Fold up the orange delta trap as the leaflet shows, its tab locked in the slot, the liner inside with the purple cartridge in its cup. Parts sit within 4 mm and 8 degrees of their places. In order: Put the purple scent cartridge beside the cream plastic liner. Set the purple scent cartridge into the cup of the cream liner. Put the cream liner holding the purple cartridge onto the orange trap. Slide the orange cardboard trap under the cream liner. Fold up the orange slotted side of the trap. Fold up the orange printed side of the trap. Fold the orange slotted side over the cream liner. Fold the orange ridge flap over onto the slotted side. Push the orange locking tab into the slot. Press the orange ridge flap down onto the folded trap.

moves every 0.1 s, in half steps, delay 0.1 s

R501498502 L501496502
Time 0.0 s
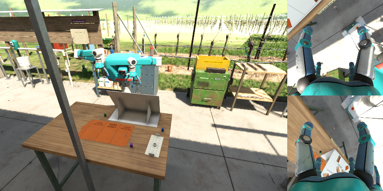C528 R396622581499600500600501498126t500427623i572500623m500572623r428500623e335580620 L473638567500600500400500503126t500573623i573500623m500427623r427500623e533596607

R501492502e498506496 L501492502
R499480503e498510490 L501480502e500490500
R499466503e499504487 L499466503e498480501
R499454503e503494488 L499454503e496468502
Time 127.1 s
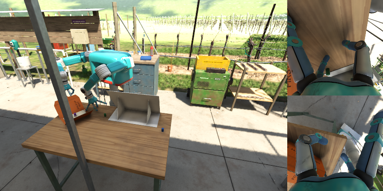C528 R317665557499600500570500571048t500469611i596500608m500530611r404500608e278602620 L389686532528596505482500598050t500532623i601500604m500469623r404500609e424588505

R556470443r493500493
R558480443r495500495 Li491500508
R558490443 L504506500
R555502446e546500439 Li490500509
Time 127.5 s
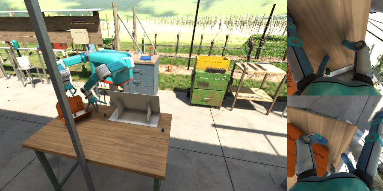C528 R329660544500600500570500571048t500469611i596500608m500530611r402500607e286601606 L389686532528596505482500598050t500532623i600500605m500469623r404500609e424588505

R549510451r496500496
R542514456r497500497 Li489500509
R533516466r498500498 Li488500510
R523512477 Li487500511
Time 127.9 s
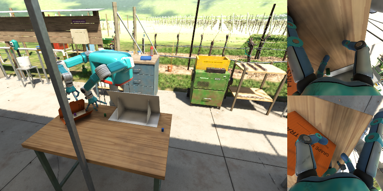C528 R339663534500600500570500571048t500469611i596500608m500530611r401500605e296602594 L389686532528596505482500598050t500532623i600500605m500469623r404500609e424588505

R497496503r499500499 Li486500512
R470482532 Li485500512
R447478555r499500500 Li486500512
R434482565r500500501 Li485500512
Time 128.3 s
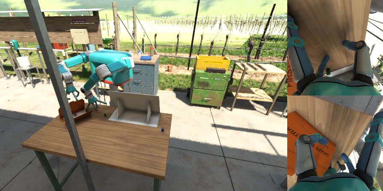C528 R337661537499600500570501571048t500469611i596500608m500530611r400500605e295602594 L389686532528596505482500598050t500532623i599500606m500469623r404500609e424588505

R431494568r502500502 Li485500512
R432508570r504500504 Li484500512
R432518570
R432518566499504498500
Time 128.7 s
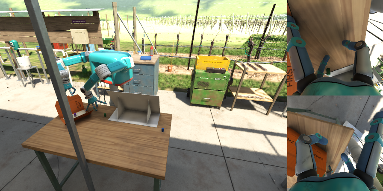C528 R322662552500600500570500571048t500469611i596500608m500530611r402500607e283601610 L388686532527596505482500598050t500532623i598500607m500469623r404500609e424588505

R442508547494520487500
R454498524491536473500 Li484500512
R464488502486552462500e481504573
R472484490481564456500e486508574 Li483500512
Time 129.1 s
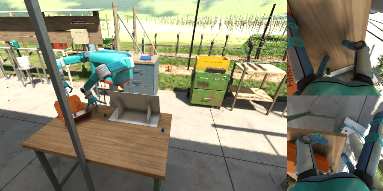C528 R310663560513599493582493557048t500469611i596500608m500530611r404500608e275602628 L388686532527596505482500598050t500532623i598500607m500469623r404500609e424588505

R477482486480566454500e491510565
R481484486482562458500
R484486487486548467500 Li483500513
R491492493491530478500
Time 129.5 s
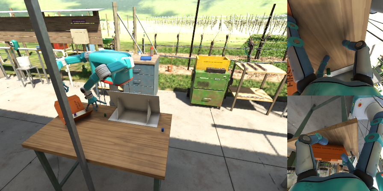C528 R306660557535589469594469517048t500469611i596500608m500530611r404500608e273604643 L388686532527596505482500598050t500532623i597500607m500469623r404500609e424588505

R495496498495514489500 Li482500513
R500496500 Li482500513
R502498499500500500500 Li483500512
R502498499 Li483500512
Li482500513
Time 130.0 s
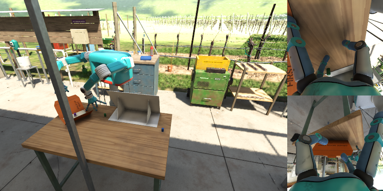C528 R305659556538585462592462508048t500469611i596500608m500530611r404500608e273605647 L388686532527596505482500598050t500532623i597500608m500469623r404500609e424588505

hold
Rt500499502i499500501m500502502r501500501
Rt500491507i493500505m500511508r507500505
Rt500476513i485500510m500526513r515500510 Li481500513
Rt500467511i480500513m500532511r520500513
Rt500468505i483500510m500529505r517500510
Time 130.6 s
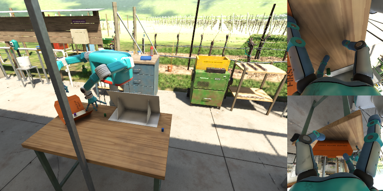C528 R305659556538585463592462509079t500454622i587500615m500547622r413500615e273605647 L388686532527596505482500598050t500532623i597500608m500469623r404500609e424588505

hold
Ri494500503m500510499 Li481500513
Rt500497499m500505499r503500501
Rt500498499
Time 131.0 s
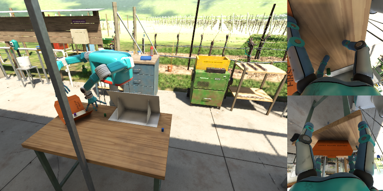C528 R305659556538585463592462509126t500428624i574500623m500571624r426500623e273605647 L388685532527596505482500598050t500532623i597500608m500469623r404500609e424588505

R500500500t500508500i491500500m500491500r509500500 L507502501
R502504499t500512500i487500500m500488500r512500500 L503490501
R504506498t500512500r511500500 L498480501
R506508498t500508499i490500499m500490499r510500499 L498472501i485500509
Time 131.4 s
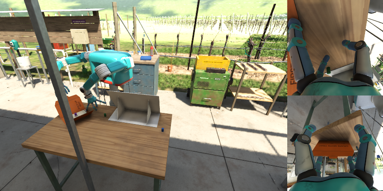C528 R305660555538585463592462509112t500437624i563500624m500562624r437500624e273605647 L388684532529596505482500598050t500532623i589500614m500469623r404500609e424587505

R506510498t500506500i489500500m500490500r511500500 L506462493500502496500i490500506e503470501
R506510498500502500500t500505500i489500500m500489500r511500500 L515450478499508503500i505500497
R507512495t500505500i488500500m500488500r512500500 L525442461499514509500i513500492
R508514494t500506500i489500500m500489500r511500500 L533432440498518512500i515500490
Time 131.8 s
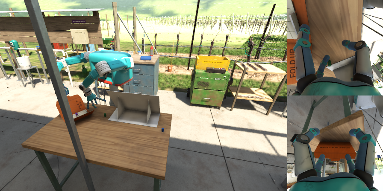C528 R306663554538585462592462508093t500445623i551500623m500551623r449500623e273607646 L390675529529596504486500599050t500532623i580500620m500469623r404500609e426581504

R509516492t500507500i488500500m500489500r511500500 L536438426499520509500
R511518491t500508500i488500500m500488500r512500500 L535450413500522504500i508500494
R514516487t500509500i488500500m500488500r512500500 L536464406500520500500
R515514485t500509500i488500500m500488500r512500500 L534470403499520498500
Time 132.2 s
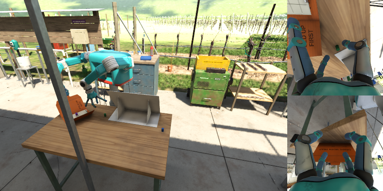C528 R308667552538585462592462508072t500453623i538500623m500538624r461500623e274610644 L397664511523597500501500600050t500532623i594500610m500469623r404500609e441571499

R517510484t500511500i495500500m500494500r506500500 L534476403499520498500
R519506483t500512500i494500500m500494500r506500500 L536486406500518500500e540498492
R517504484t500512500i496500500r504500500 L539502414500516500500
R517502484t500502499i494500499m500494499r506500499 L541520424500510500500
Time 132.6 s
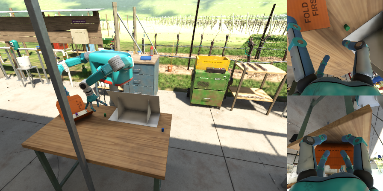C528 R312669548538585462592462508050t500466624i530500623m500529624r470500623e275612639 L404660490524597497515500599050t500532623i596500609m500469623r404500609e453570497

R516502487t500505498i488500497m500489497r512500497 L535542439500506504500
R515500489t500502499i498500499m500498499r502500499 L522558460500502511500
R511500491t500507499i494500498m500494498r506500498 L507566482502498519500
R509500492t500501501i505500501m500505501r495500501 L491568499504496524500
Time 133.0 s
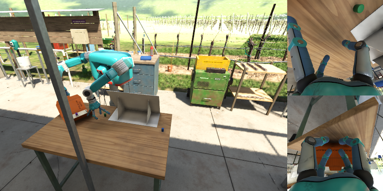C528 R315670545538585462592462508037t500472622i522500622m500522622r478500622e276614636 L410671478518598497519500598050t500532623i596500609m500469623r404500609e459576494

R509498492t500500501i499500500m500499500r501500500 L481556510504496524500
R508496494t500500501i505500502m500505502r495500502 L474540520503498523500
R512490493m500503501 L473512523503500516500
R518478486 L479482522e496486502
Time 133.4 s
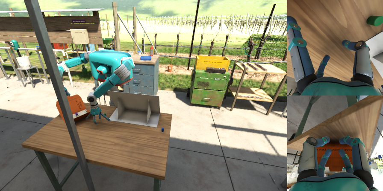C528 R317670543537585462592463508038t500473623i524500623m500524623r476500623e277614634 L405682481501600500517500599050t500532623i596500609m500469623r404500609e462585493

R524470479 L483466520
R526466474r499500500 L481462521
R530468470 L478462525
R537468465 L471462530
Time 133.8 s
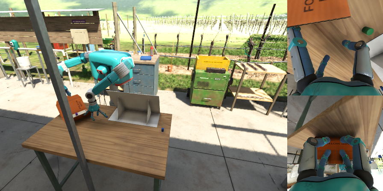C528 R322664538538585462592463508039t500474623i526500623m500526623r474500623e278613628 L401675485500600500517500599050t500532623i596500609m500469623r404500609e461581494

R543470462e515486448 L465466535
R545474459 L461470541
R547478456 L461478541i499500500
R545484457 L459486541
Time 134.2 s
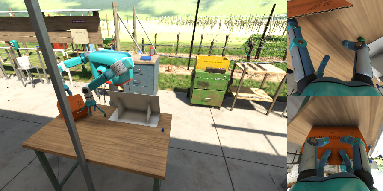C528 R331659529537585463592463508039t500474623i526500623m500526623r473500623e281610618 L393669493500600500517500599050t500532623i595500609m500469623r404500609e456578495

R541490459 L463492540i501500499
R537494465 L467498536i503500498e465494509
R528496475 L476500525e473496507
Li502500498
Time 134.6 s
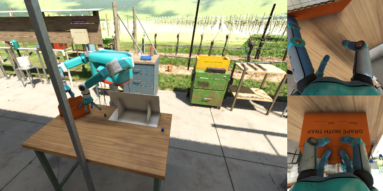C528 R340658521537585463592463508039t500474623i526500623m500526623r474500623e287610607 L385668501500600500517500599050t500532623i595500609m500469623r404500609e448577496

R504498498m500501500 L499498503i502500498
L501496502498500501500i502500498
L501498502i504500497
Li504500496
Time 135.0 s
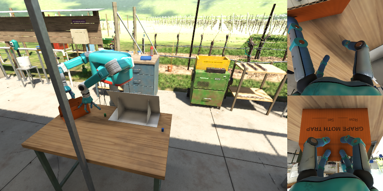C528 R340658520537585463592463508039t500474623i526500623m500526623r473500623e288611605 L384668501500600500516500599050t500532623i595500609m500469623r404500609e446577497

R501498502 L495498504i503500497
R501502502500498500500 L484496513i501500498
R500502500 L476496521500498500500
R504500498 L475498522i500500499
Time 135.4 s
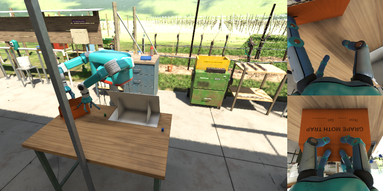C528 R340658520538585463592463509039t500474623i526500623m500526623r473500623e288611606 L382669503500600500516500599050t500532623i597500608m500469623r404500609e445577497

R508500494 L480504519i501500499
R513502490 L486508517i501500499
R517504484 L489510515
R520508481 L493508509i501500500
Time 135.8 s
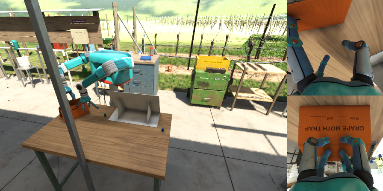C528 R342659518538585463592463509039t500474623i526500623m500526623r474500623e289611604 L378670507500600500516500599050t500532623i595500608m500469623r404500609e440578498

R522510480 L498508505
R523510482 L503506501
R518508486 L506506498i501500500
R513504490 L507510495
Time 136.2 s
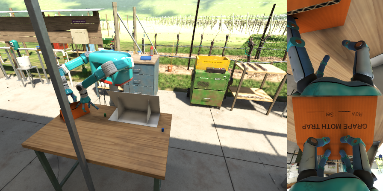C528 R347662514538585463592463509039t500474623i526500623m500526623r474500623e293613599 L377672507500600500516500599050t500532623i597500608m500469623r404500609e438580499

R511506491m500501501 L508514494
R509508492 L508516494i499500501
R508510494503500503500 L508518494i499500501
R507512495510500509500 L508516492
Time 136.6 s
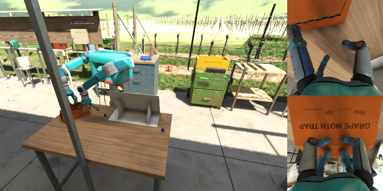C528 R348662512538585463592462509039t500474623i526500623m500526622r474500623e295613597 L379675506499600500516500599050t500532623i598500607m500469623r404500609e440581498

R507512495515500515500 L509518492
R507512495519500520500 L509518490
R505512496521500519500m500502502 L507516486500502496500i494500506
R506514498519500518500 L507512480499504494500i492500508
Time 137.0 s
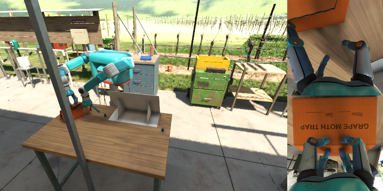C528 R349663511529592472596472506038t500474623i526500623m500525622r474500623e300610592 L380678505497600500517500599050t500532623i603500601m500469623r404500609e441583497

R503514501516500517500 L504506474499506494500i491500509
R501516502514500513500 L505498465499510494500i489500510
R499516503512500512500m500504503 L498484466498512496500i498500501
R498516505509500511500r499500501 L497478468499512498500
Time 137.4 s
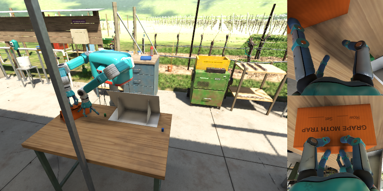C528 R349664511519596481598481503038t500474623i526500623m500525623r474500623e305607586 L381678499499600500524500597050t500532623i592500613m500469623r404500609e442585497

R498514505508502508500m500505502 L496476471499512498500i505500495
L496476476500512500500
R498510505503500503500m500502500 L497480484500508500500
Rm500499499 L499490494
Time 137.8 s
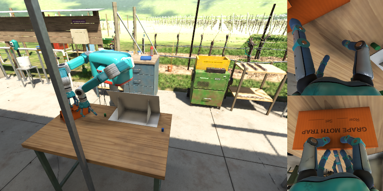C528 R349665511515598484599485502042t500474623i526500623m500529625r473500623e308606585 L380674493499600500532500595050t500532623i592500612m500469623r404500609e443584497

Rm500498499
Rm500498499
hold
Rr501500501
hold
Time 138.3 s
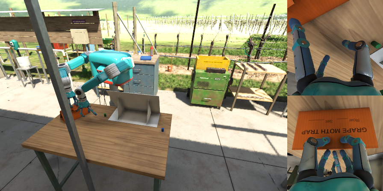C528 R349666511515598484599485503040t500474623i526500623m500527624r472500623e308606584 L380673492500600500533500595050t500532623i592500612m500469623r404500609e443584497

hold
Rr502500500 L499500503
hold
L500498500
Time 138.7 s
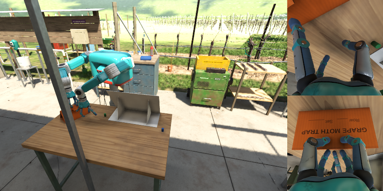C528 R349666511515598484599485503040t500474623i526500623m500527623r472500623e308606584 L380673493500600500533500595050t500532623i592500612m500469623r404500609e443584497

hold
Rr502500500
R499506503503498501500 L503498501500498500500
R500506500505496502500 L505498502500496500500
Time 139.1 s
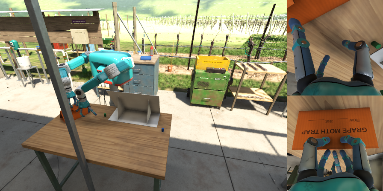C528 R349666511515598484599485503040t500474623i526500623m500527623r473500623e308606584 L380673492500600500532500595050t500532623i592500612m500469623r404500609e443584497

R501506497505494502500r503500500 L505498502500494500500
R504504498503494501500 L504496500500494500500
R503502501499496498500
R501500502
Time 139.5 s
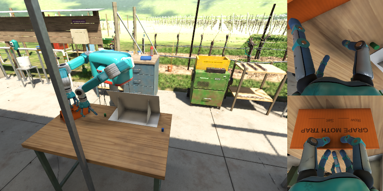C528 R349666510515598486599486507040t500474623i527500624m500527623r474500623e310606583 L380673493500600500529500596050t500532623i592500612m500469623r404500609e444584496

R501500502499500498500r501500500
Ri499500499
Ri498500499
hold
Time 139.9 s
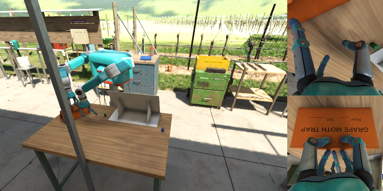C528 R350666510516598485599485507040t500474623i528500623m500527623r474500623e309606584 L381673493500600500529500596050t500532623i592500612m500469623r404500609e444584496

L501498502
R500502504499500498500 L498498505
R502500504i497500499m500499499 L493498509
L491496510
R501500502r500500501 L491496508
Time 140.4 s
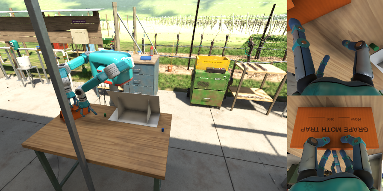C528 R350666510517597484598484507040t500474623i527500623m500527623r474500623e309606584 L379673494500600500529500596050t500532623i592500612m500469623r404500609e443584497

Rm500499500 L492496508
L494496507
Rm500500501r499500500 L494498507
L494498507
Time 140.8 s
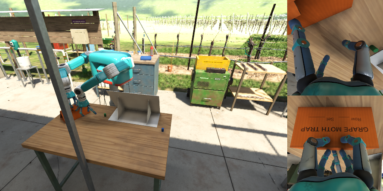C528 R350666510517597484598484508039t500474623i527500623m500526623r474500624e309606584 L378673495500600500529500596050t500532623i592500612m500469623r404500609e441584497

Ri497500500 L494498507499500503500i505500496
L492500508500500504500i506500495
R501500502499500498500 L493502509503500507500i507500493
R501502502 L491502510504502509500
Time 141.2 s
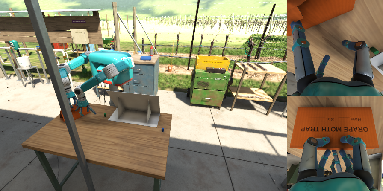C528 R349666510517597485598484507039t500474623i527500623m500526623r473500623e309606584 L377674496498600500528500596050t500532623i590500614m500469623r404500609e441584497

R503502501501500502500m500501500 L489502511502502510500i510500491
R503504501502502504500 L488502514502502510500i512500488e502502499
R503504501503502503500 L488502514502502510500i511500490e502502499
R503506501503500503500 L487502514503504512500i513500487e501506497
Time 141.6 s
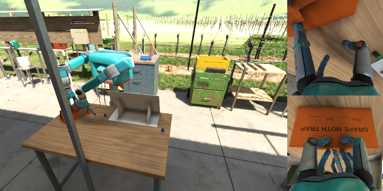C528 R349666510516598486599485507040t500474623i528500623m500527623r473500623e309606584 L375675497492600502527500596050t500532623i589500615m500469623r404500609e442585497

R503508501502500504500 L487498514502504510500i514500486
R503512503502500504500i496500499 L488494512501504508500i513500487
R500514504 L491492510i516500484
R498516505i495500499r501500500 L494492507i514500485
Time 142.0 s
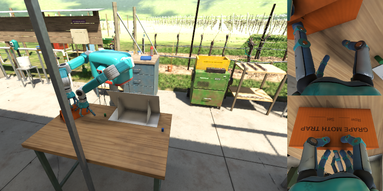C528 R349666510514598488599487506040t500473623i528500623m500527623r473500623e311605583 L373677499489599503528500596050t500532623i590500614m500469623r404500609e442586497

R497518508500500500500 L497494503502502506500i516500483
R495520509499500498500m500499501 L499494498i511500487
R495522509499500498500i495500499 L501498497i511500487
R495522509497500499500 L503500497i510500488
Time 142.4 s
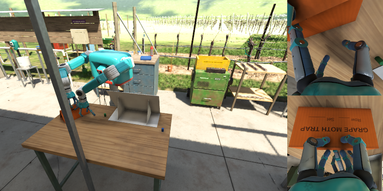C528 R349666511516598487599485507041t500474623i527500623m500528623r473500623e310606583 L373677499488599504529500596050t500532623i595500610m500469623r404500609e442587497

R497518508497500499500 L505502496i510500487
R499518507497500499500i496500500 L508506494i507500490
R498518505497500499500m500498500 L511508491i507500490
L516506487i507500490
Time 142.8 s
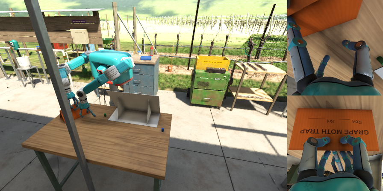C528 R348667511517597485598484507041t500474623i526500622m500528623r473500623e308607585 L374679498487599504529500596050t500532623i599500606m500469623r404500609e443588496

R502516504505500507500i497500501m500497500 L527502482502508504500i501500499
R503516501513500514500 L533494480501516508500i497500503
R504516500516500517500i498500502 L531480480501520508500i496500504
R504516500514500518500 L527470486502522506500
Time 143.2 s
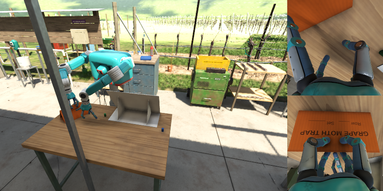C528 R348668511512599490599489506041t500474623i525500622m500528624r473500623e310607583 L379678494483598506536501593050t500532623i598500606m500469623r404500609e449588495

R504518500514500518500i499500501m500496499r502500499 L519462494503522501500
R504518500514500518500i499500501m500495499 L511462500502518499500
R503516503509500511500 L504474500500510500500
Rm500494499
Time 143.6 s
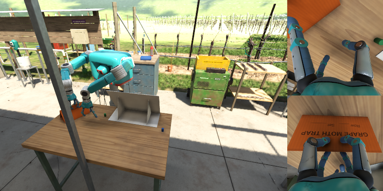C528 R348668511500600500600500506042t500474623i526500624m500529624r473500623e319604578 L383671493483598509549500587050t500532623i595500610m500469623r404500609e456585494

Ri498500500
Rm500493499
Rt500495500i502500500m500497499r497500500 L502498504
Rt500485500i513500500m500507500r487500500 L515496520499500498500
R500512504t500483499i516500499m500510499r485500500 L531494537498498494500
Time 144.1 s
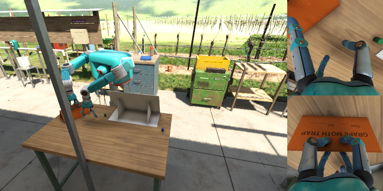C528 R348669511500600500600500506042t500473623i527500624m500528623r473500623e321604577 L383671493483598509549500587050t500532623i595500610m500469623r404500609e456585494

R500504504t500489499i515500499m500512500r489500500 L546490556495496493500e516468502
R501488502501500502500t500498500i507500499m500509500r495500500 L553488573494498492500e517458504
R501464502i500500499m500504500r499500500e497476497 L551492583495498489500
R500444504i497500500e487464499 L540498587495498489500
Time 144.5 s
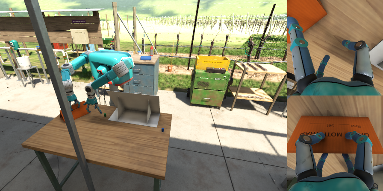C528 R348670511499600501600501506068t500458623i542500623m500539623r460500623e321604577 L392670505488599506548501588050t500532623i595500610m500469623r404500609e460578494

R493424514t500501500e468458512 L520504592496498491500
R484414529m500499500e455456517 L506508595496498491500
R475418548e440458528 L494512594496498491500
R469432559e433464537 L488512590497498493500
